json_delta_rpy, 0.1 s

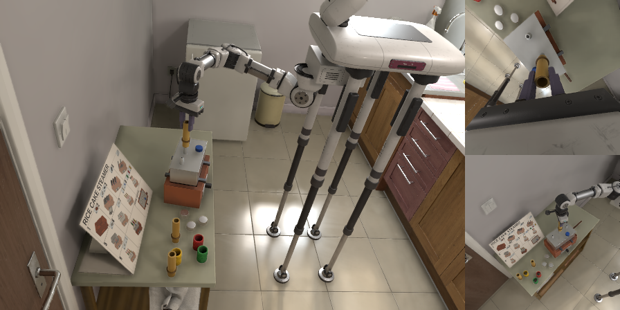R 733 210 323, 1 0 -100, 87 -50 1, 25. Base. Camera 715 1347 1113, -12 -77 -62, -99 6 12

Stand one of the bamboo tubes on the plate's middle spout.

{"arm": {"position": {"x": 0.0, "y": 0.0, "z": -3.0}, "grip": 0.21}}
